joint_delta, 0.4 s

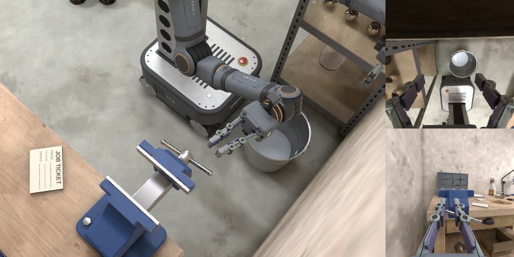R joints 22 17 94 -91 -94 62, 469 -524 977, -18 -95 25, -98 18 0, 16. L joints 49 -16 54 -11 -104 10, 623 75 714, 0 0 -100, 0 -100 0, 106. Torso joints 539. Camera 631 -817 1795, -26 32 -91, 75 66 2

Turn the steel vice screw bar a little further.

R501418513414506485567
